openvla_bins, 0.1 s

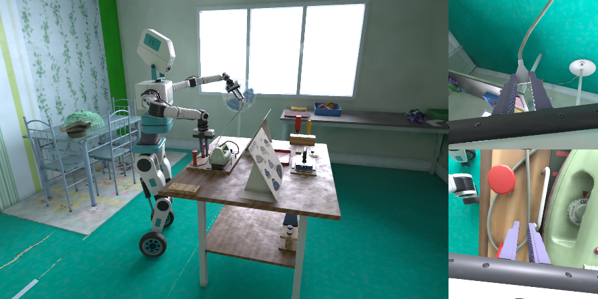R -123 31 1788, 3 91 41, 96 9 -28, 18. L 157 -472 2587, 55 63 55, -83 35 43, 26. Base. Camera 679, 0 -95 -32

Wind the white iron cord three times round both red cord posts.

128 114 124 128 128 127 67 128 128 128 128 128 128 33 128 128 128
